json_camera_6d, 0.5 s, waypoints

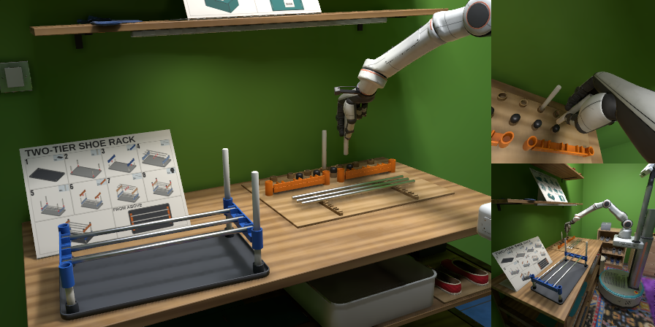R 360 -110 1813, 1 89 46, -16 -45 88, 5, tips 22 53 176, 34 78 178, 9 80 178, -14 60 80, -31 59 72. Base. Camera 602, -4 -96 -29
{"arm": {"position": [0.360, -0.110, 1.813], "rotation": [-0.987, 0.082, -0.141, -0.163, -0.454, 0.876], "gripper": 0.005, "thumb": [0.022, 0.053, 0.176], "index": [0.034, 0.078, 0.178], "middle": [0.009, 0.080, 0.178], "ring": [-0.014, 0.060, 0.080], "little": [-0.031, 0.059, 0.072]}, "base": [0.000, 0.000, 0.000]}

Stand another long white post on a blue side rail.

{"arm": {"position": [0.359, -0.110, 1.813], "rotation": [-0.987, 0.085, -0.140, -0.163, -0.454, 0.876], "gripper": 0.000, "thumb": [0.022, 0.062, 0.173], "index": [0.033, 0.074, 0.176], "middle": [0.008, 0.075, 0.175], "ring": [-0.014, 0.060, 0.079], "little": [-0.031, 0.059, 0.072]}, "base": [-0.001, 0.113, 0.001]}
